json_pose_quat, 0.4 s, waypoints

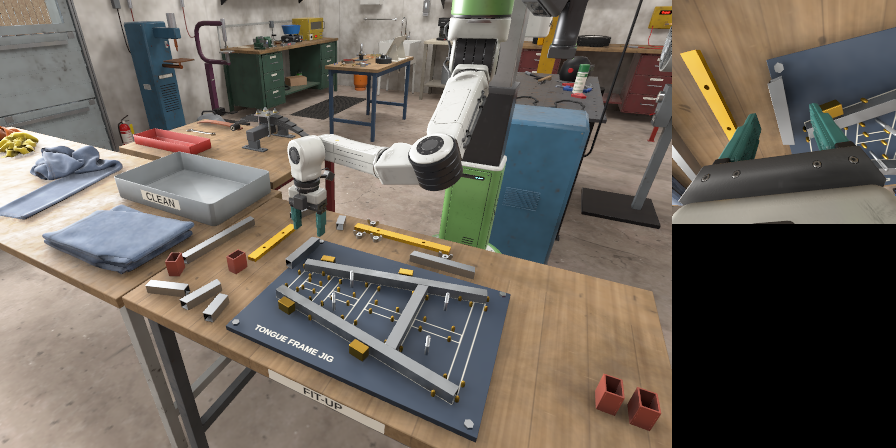R 640 -325 97, 0 0 -100, 4 100 0, 70. Base. Camera 1439 200 658, -76 -42 -50, -48 88 -1
{"arm": {"position": [0.640, -0.325, 0.097], "rotation": [0.001, -0.020, -1.000, 0.001], "gripper": 0.070}, "base": [0.000, 0.000, 0.000]}

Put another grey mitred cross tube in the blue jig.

{"arm": {"position": [0.667, -0.333, 0.066], "gripper": 0.040}}
